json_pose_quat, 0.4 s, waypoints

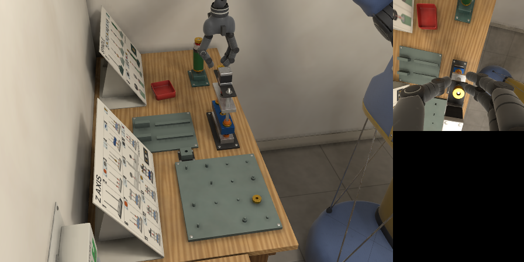R 680 -314 234, 0 1 -100, -99 -14 0, 30, tips 0 -27 176, 15 25 178, -15 25 178. Base. Camera 963 931 976, -12 -76 -64, -99 16 0
{"arm": {"position": [0.680, -0.314, 0.234], "rotation": [0.004, -0.755, 0.656, 0.005], "gripper": 0.030, "thumb": [0.000, -0.027, 0.176], "index": [0.015, 0.025, 0.178], "middle": [-0.015, 0.025, 0.178]}, "base": [0.000, 0.000, 0.000]}

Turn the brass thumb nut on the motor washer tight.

{"arm": {"position": [0.668, -0.271, 0.235], "rotation": [0.000, -0.755, 0.656, 0.003], "gripper": 0.029, "thumb": [0.000, -0.026, 0.177], "middle": [-0.015, 0.024, 0.178]}, "base": [0.000, 0.000, -0.003]}
